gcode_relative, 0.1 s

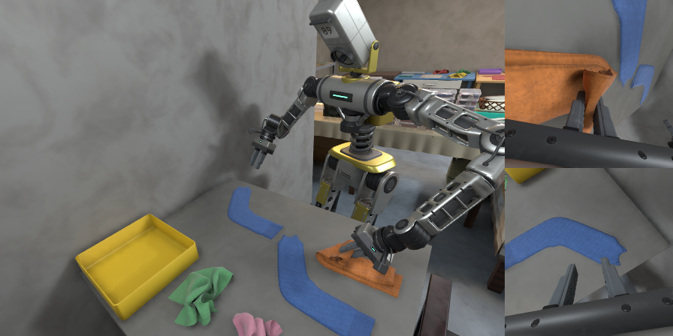R 423 -176 145, 57 5 -82, 9 -100 0, 36. L 383 337 36, 30 -64 -71, 30 -64 70, 13. Base. Camera 850 722 637, -37 -81 -45, -89 46 -8

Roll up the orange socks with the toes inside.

T2 G91 G1 X0.4 Y-1.8 Z0.0 A0.0 B0.0 C0.0 S12.7
